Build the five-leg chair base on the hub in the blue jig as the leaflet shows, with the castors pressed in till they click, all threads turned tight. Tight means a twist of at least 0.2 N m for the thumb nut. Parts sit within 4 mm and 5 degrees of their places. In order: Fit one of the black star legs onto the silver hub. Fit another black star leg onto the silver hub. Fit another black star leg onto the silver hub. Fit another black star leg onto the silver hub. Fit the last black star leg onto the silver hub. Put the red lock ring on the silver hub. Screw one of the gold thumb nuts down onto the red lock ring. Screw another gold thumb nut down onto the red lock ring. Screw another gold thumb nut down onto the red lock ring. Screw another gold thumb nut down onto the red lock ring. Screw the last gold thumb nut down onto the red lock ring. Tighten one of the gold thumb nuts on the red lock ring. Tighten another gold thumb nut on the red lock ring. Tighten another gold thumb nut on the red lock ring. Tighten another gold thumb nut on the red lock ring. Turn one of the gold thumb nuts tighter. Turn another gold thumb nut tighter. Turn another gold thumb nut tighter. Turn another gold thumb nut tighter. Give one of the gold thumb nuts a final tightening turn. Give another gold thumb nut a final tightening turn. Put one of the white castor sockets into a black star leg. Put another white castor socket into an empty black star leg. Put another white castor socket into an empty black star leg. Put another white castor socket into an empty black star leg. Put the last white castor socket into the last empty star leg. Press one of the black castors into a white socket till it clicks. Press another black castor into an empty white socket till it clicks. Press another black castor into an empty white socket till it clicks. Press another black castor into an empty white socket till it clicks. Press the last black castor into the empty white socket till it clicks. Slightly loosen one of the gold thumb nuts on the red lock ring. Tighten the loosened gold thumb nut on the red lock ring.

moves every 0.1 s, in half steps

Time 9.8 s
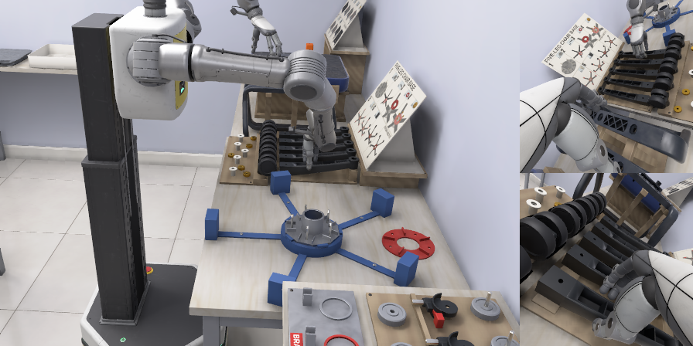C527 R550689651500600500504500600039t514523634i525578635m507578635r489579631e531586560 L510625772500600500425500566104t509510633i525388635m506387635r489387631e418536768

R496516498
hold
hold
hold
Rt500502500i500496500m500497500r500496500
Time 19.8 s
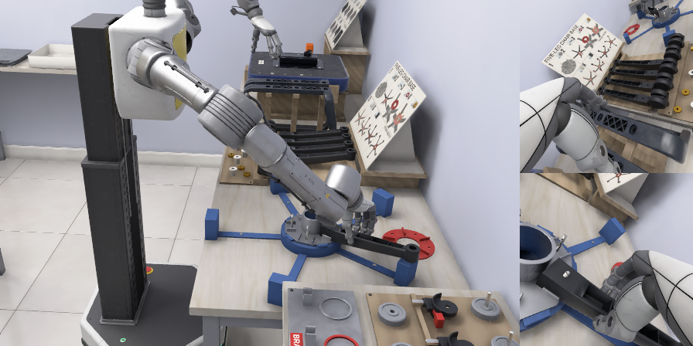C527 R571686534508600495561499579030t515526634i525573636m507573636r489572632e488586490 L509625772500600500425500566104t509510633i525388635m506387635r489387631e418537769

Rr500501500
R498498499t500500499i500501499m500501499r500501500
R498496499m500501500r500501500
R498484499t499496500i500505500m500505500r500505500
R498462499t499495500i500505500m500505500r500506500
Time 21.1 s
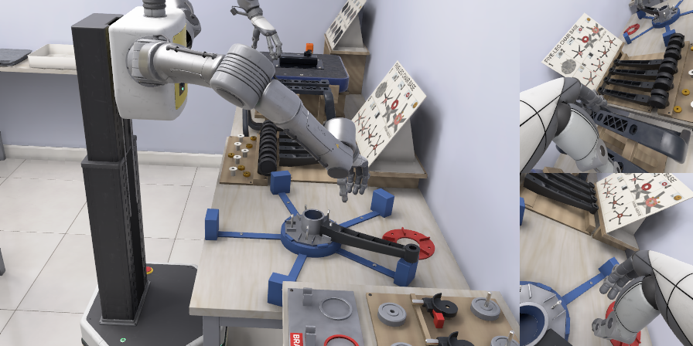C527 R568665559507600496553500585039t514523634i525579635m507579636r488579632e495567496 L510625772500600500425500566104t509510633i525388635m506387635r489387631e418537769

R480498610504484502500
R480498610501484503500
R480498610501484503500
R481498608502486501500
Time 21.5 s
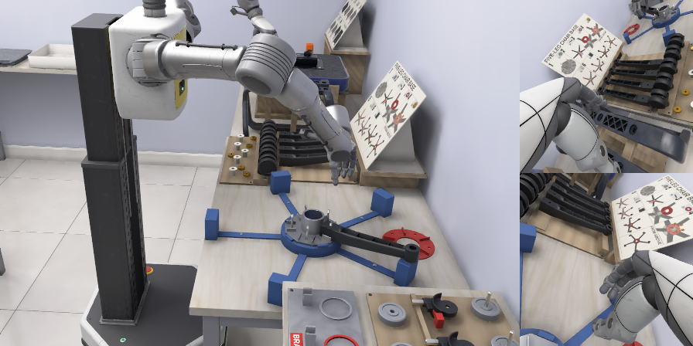C527 R564665583506600497542500591039t514523634i525579635m507579636r488579632e507564508 L510625772500600500425500566104t509510633i525388635m506387635r489387631e418537769

R480498608502486501500
R481498606502484501500
R481498608502484501500
R481498608502486501500
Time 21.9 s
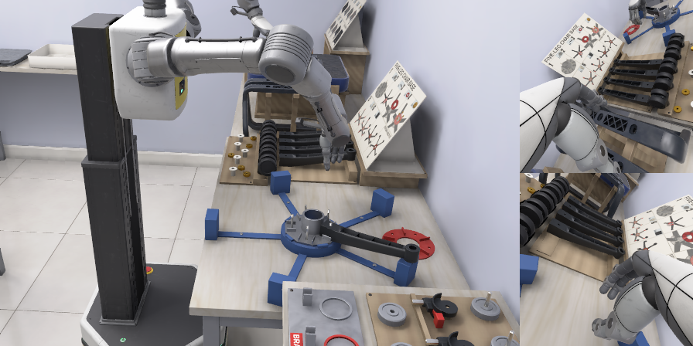C527 R560665607505600498532500595039t514523634i525579635m507579636r488579632e518562524 L510625772500600500425500566104t509510633i525388635m506387635r489387631e418537769

R481498608501486503500
R481496608501484503500
R480496608502484501500
R481498606502486501500
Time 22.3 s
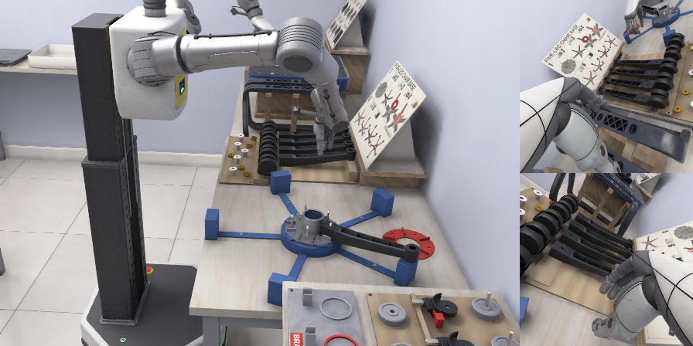C527 R556665631503600499521501598039t514523634i525579635m507579636r488579632e526562543 L510625772500600500425500566104t509510633i525388635m506387635r489387631e418536769

R481498606502486501500
R481498608502486501500e522524585
R481502606502486501500e518532588
R483512598502486501500
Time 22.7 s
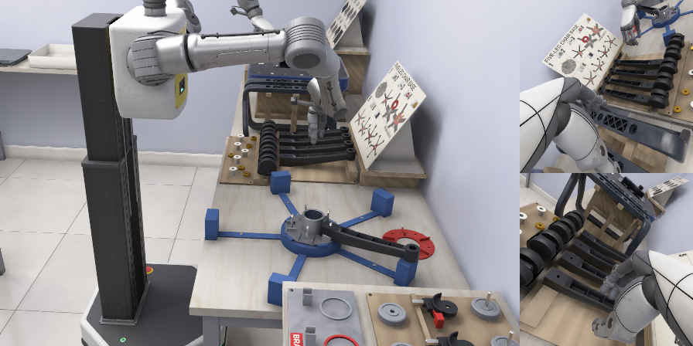C527 R552665654501600499510501599039t514523634i525579635m507579636r488579632e530565562 L510625772500600500425500566104t509510633i525388635m506387635r489387631e418536769

R485528581502488501500
R488546555503492499500
R492552527
R495542509
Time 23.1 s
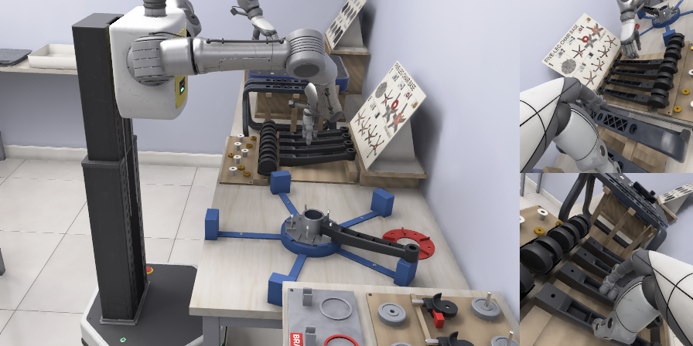C527 R550674668500600500504500600039t514523634i525579635m507579636r488579632e532576573 L510625772500600500425500566104t509510633i525388635m506387635r489387631e418536769

R497526501
R499512497500500500500
hold
hold
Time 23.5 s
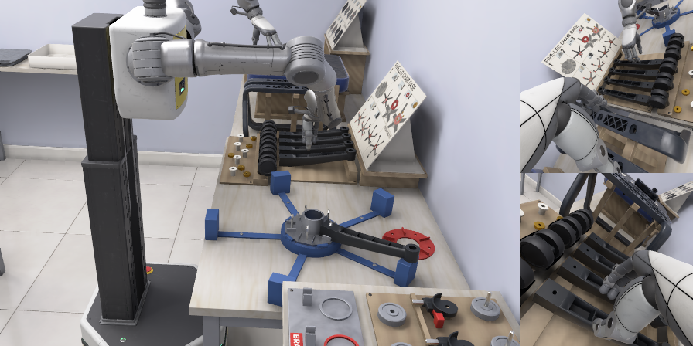C527 R550678668500600500504500600039t514523634i525579635m507579636r488579632e532579574 L509625772500600500425500566104t509510633i525388635m506387635r489387631e418536769

hold
R497516496
R497536496
R498546499
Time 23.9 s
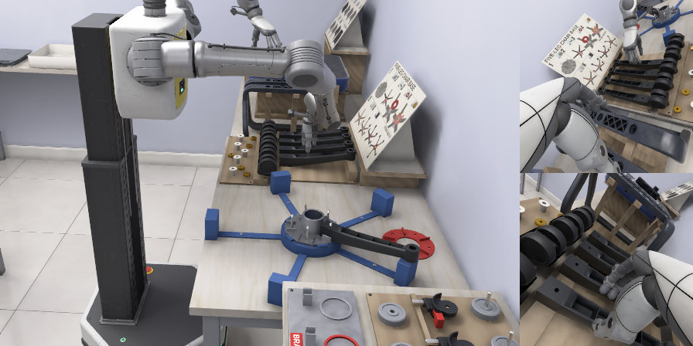C527 R550682668500600500504500600039t514523634i525579635m507579636r488579632e532583574 L509625772500600500425500566104t509510633i525388635m506387635r489387631e418536769

R500546500
R496540498
R497530496
R499516497
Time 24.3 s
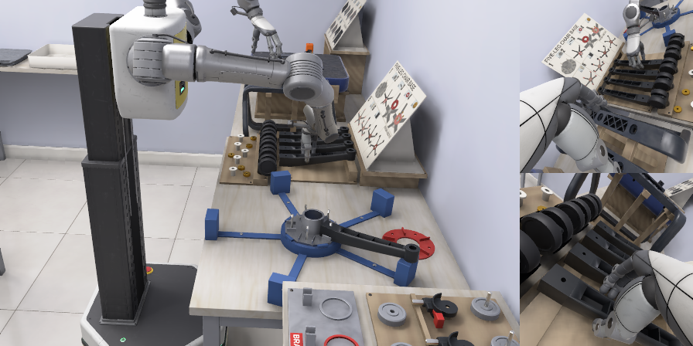C527 R550690668500600500504500600039t514523634i525579635m507579636r488579632e532591575 L510625772500600500425500566104t509510633i525388635m506387635r489387631e418536769

hold
hold
R496496498500498500500
hold
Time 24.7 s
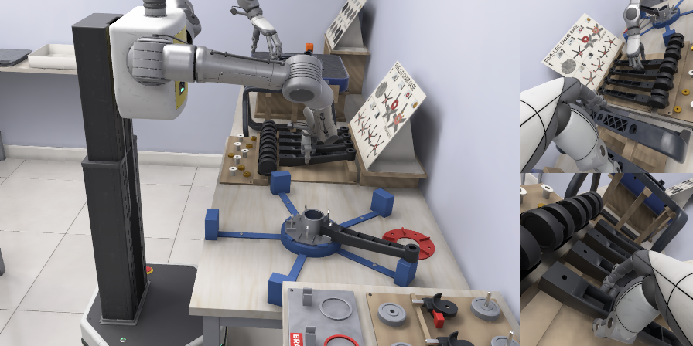C527 R550692668500600500503500600039t514523634i525579635m507579636r488579632e531592575 L510625772500600500425500566104t509510633i525388635m506387635r489387631e418536769

hold
Rt500501500i500498500m499498500r500497500
Rt501504500i500495500m499494500r500494500
Ri500495500
Ri500495500m500494500r500494500
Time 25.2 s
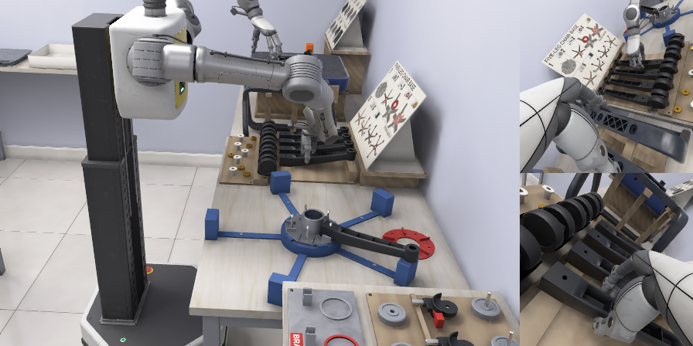C527 R550692668500600500503500600033t515526634i525575636m506574636r489574632e531592575 L510625772500600500425500566104t509510633i525388635m506387635r489387631e418536769

Rt500499500i500495500m500500499r500494500
Rt500506499i500496499m500497499
Rt502523494i499489497m500494498r500496499
Rt504538486i498483493m500489496r500494498
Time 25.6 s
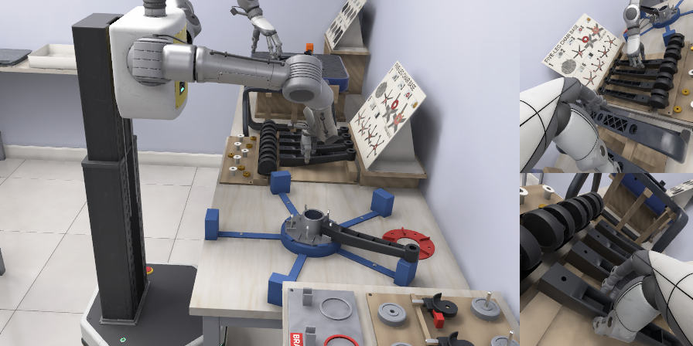C527 R550692668500600500503500600029t515526634i525572635m506572635r488571632e531592575 L510625772500600500425500566104t509510633i525388635m506387635r489387631e418536769

R498494499t505541484i498480493m500489496r500493498
R498476499t505540484i498479493m500488496
R498450499t504539484r500493498
R501422498t504539484i498478492r500492497
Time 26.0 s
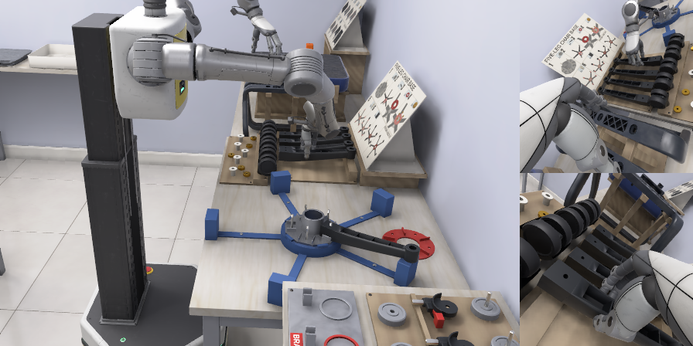C527 R550685668500600500503500600028t515528634i525572635m507572635r488571632e532587575 L510625772500600500425500566104t509510633i525388635m506387635r489387631e418536769

R502402496t504539484m499487495
R498396492500496500500t504539484
R491400484500488500500t504539484
R482422454498464499500t504540484i497479493r501493498
